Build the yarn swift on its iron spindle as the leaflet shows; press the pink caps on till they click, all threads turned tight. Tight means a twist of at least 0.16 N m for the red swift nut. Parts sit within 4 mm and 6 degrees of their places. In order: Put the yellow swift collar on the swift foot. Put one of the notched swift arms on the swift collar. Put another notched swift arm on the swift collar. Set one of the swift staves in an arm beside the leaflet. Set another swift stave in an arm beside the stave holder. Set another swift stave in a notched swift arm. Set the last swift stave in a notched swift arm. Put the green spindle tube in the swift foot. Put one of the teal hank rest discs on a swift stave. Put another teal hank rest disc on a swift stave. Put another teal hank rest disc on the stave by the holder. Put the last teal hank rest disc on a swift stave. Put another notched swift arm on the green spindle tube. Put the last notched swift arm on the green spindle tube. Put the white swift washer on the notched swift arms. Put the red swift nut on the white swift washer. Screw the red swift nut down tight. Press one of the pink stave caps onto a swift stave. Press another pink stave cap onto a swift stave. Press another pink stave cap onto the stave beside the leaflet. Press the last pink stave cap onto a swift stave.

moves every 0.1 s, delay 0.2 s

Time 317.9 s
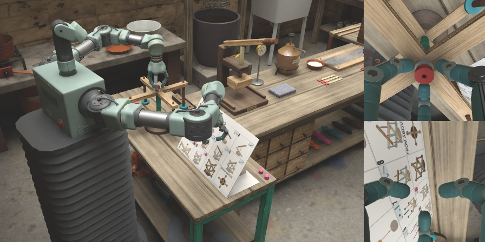C534 R530738572500600499401500511042t500471633i525514633m475515633e511672504 L467732681500600500581500559035t500526646i522488647m478487646e399672701

L499498500501436500500
L499499500500436500500
L498499500500436500500
L498499500500436500500
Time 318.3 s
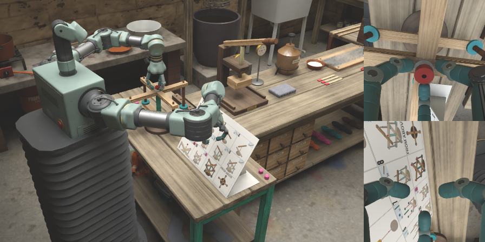C534 R530738572500600499401500511042t500471633i525514633m475515633e511672504 L467732681500600500516500599035t500526646i522488647m478487646e400676701

L498499500500436499500
L499499499500436499500e503518498
L498499500500436500500
L498499500500437500500
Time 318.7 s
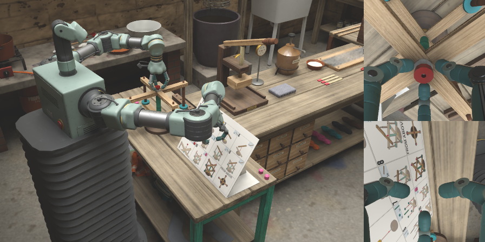C534 R530738572500600499401500511042t500471633i525514633m475515633e511672504 L468732681500600500442500582035t500526646i522488647m478487646e400681701

L499499500500440500500
L499499500500458500500
L498499500500478500500
hold
